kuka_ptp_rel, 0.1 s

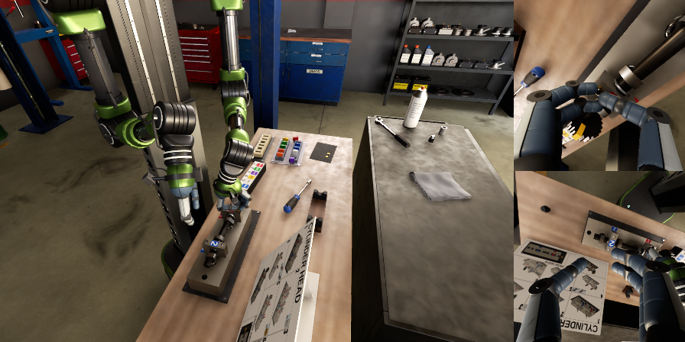R joints -7 -7 125 -26 -87 -144, 448 -222 1109, 0 0 -100, -82 57 0, 35, tips 0 -27 146, 12 25 147, -12 25 147. L joints -37 -1 88 27 -82 100, 374 -25 920, 10 20 -97, -41 -89 -22, 0, tips 0 7 128, 12 -10 132, -12 -1 127. Torso joints 838. Base. Camera 907 -401 1599, -59 52 -62, 68 73 -2

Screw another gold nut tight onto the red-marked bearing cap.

R: PTP_REL {A1 0.03, A2 0.04, A3 -0.06, A4 0.02, A5 0.02, A6 -0.02}
R: GRIP(34.8)
L: PTP_REL {A1 -0.15, A2 0.44, A3 -0.50, A4 -1.80, A5 -4.46, A6 -10.00}
L: SET_thumb({thumb_x 0.0, thumb_y -1.1, thumb_z -1.0})
L: SET_index({index_x 0.0, index_y 1.0, index_z -0.7})
